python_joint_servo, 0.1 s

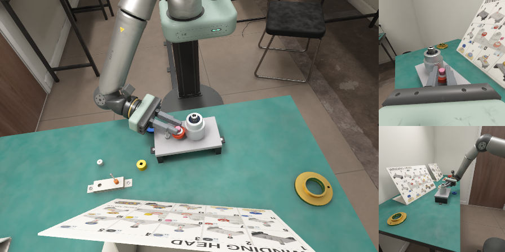R joints 14 64 -26 88 -81 -96 -148, 636 -111 101, 50 84 -23, 86 -51 1, 18. Torso joints 496. Base. Camera 1053 -98 643, -61 4 -80, 14 99 -6
arm.servo_j([0.244, 1.120, -0.447, 1.536, -1.414, -1.674, -2.591])
arm.gripper.move(0.018)
torso.move(0.496)
base.move(0.000, 0.000, 0.000)

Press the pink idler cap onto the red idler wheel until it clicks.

arm.gripper.move(0.030)
